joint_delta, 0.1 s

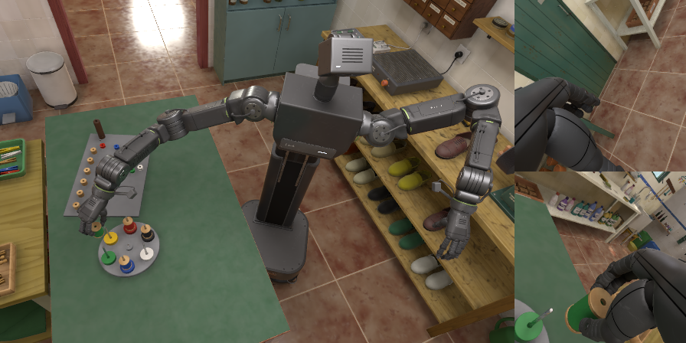R joints 12 63 7 81 51 -58 11, 525 -602 187, 16 -6 -98, 92 -36 17, 27, tips 13 20 104, 19 59 105, 5 59 105, -8 34 48, -18 34 43. L joints 32 122 -31 126 101 -43 23, 394 410 333, 0 0 -100, -100 0 0, 81, tips 13 10 103, 18 -89 104, 3 -90 105, -11 -90 102, -24 -88 86. Torso joints 815. Base. Camera 920 -145 1156, -61 -1 -79, -18 98 12

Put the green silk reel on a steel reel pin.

R607457414421470526475485t501510497i500497499m500494498r499501499l500501500 L502501498501502500499500 B500500500
